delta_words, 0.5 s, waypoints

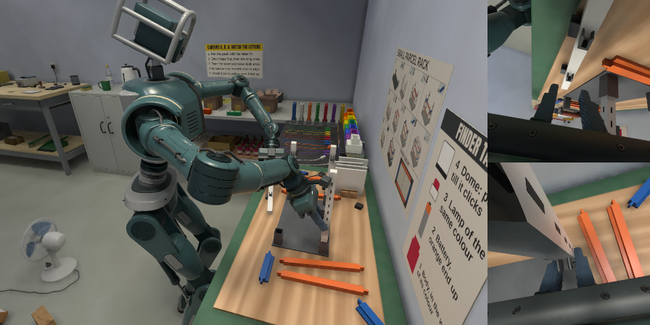R 221 528 641, 55 82 -16, -29 0 -96, 18. L 97 561 982, -8 71 -70, 99 0 -11, 33. Base. Camera 645, -1 45 89, 100 3 0

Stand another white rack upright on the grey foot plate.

R left 1 down 32 tipaway 0 close 18 B500500500
